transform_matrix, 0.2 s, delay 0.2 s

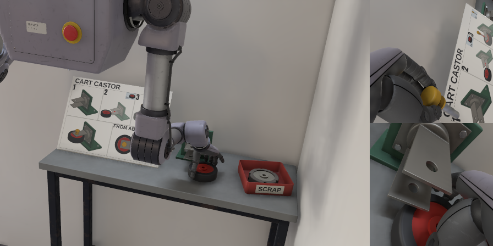R 421 -283 26, 0 1 -100, 97 -24 0, 96, tips 18 -11 123, 27 119 116, 5 108 124, -16 103 121, -43 114 94. L 486 291 371, 0 0 -100, -67 74 0, 5, tips 14 -38 122, 22 -63 125, 5 -54 124, -11 -53 122, -30 -55 110. Base. Camera -872 -502 744, 90 21 -38, 26 -96 9
right matrix: 0.236 0.972 -0.002 0.421 0.972 -0.236 0.005 -0.283 0.005 -0.003 -1.000 0.026; gripper: 0.096; thumb: 0.018 -0.011 0.123; index: 0.027 0.119 0.116; middle: 0.005 0.108 0.124; ring: -0.016 0.103 0.121; little: -0.043 0.114 0.094
left matrix: -0.742 -0.671 0.002 0.486 -0.671 0.742 0.003 0.291 -0.003 0.001 -1.000 0.371; gripper: 0.005; thumb: 0.014 -0.038 0.122; index: 0.022 -0.063 0.125; middle: 0.005 -0.054 0.124; ring: -0.011 -0.053 0.122; little: -0.030 -0.055 0.110
base: 0.000 0.000 0.000

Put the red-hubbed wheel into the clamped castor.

right matrix: 0.236 0.972 -0.001 0.423 0.972 -0.236 0.005 -0.318 0.005 -0.002 -1.000 0.039; gripper: 0.094; thumb: 0.015 0.017 0.127; middle: 0.005 0.088 0.125; ring: -0.013 0.083 0.123; little: -0.042 0.114 0.094
left matrix: -0.742 -0.670 0.002 0.486 -0.670 0.742 0.003 0.291 -0.003 0.001 -1.000 0.372; gripper: 0.000; thumb: 0.022 -0.069 0.106; index: 0.019 -0.030 0.109; middle: 0.005 -0.052 0.123; ring: -0.012 -0.054 0.122
